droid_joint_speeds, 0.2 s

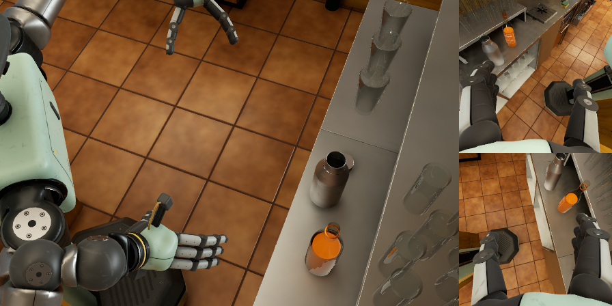R joints 78 105 -15 145 -81 43 -161, 332 -317 1267, 54 32 -78, 63 -76 12, 126, tips 0 -75 145, 23 74 147, 0 74 147, -23 74 147. L joints 99 54 -66 100 -74 47 152, 499 114 1273, -10 -80 -59, -99 12 0, 126, tips 0 76 145, 23 -74 147, 0 -74 147, -23 -74 147. Torso joints 757. Camera 339 -655 2117, 13 48 -87, 95 -32 -3

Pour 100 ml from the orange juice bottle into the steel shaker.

[-0.23, -0.03, 0.27, -0.06, -0.03, 0.03, 0.01, 0.00, 0.000, 0.000, 0.000, 0.000, 0.000, 0.000, 0.000, 0.000, 0.000, 0.000, 0.000, 0.000, 0.05, -0.03, 0.00, -0.04, -0.03, 0.02, 0.01, 0.00, 0.000, 0.000, 0.000, 0.000, 0.000, 0.000, 0.000, 0.000, 0.000, 0.000, 0.000, 0.000, -0.063]
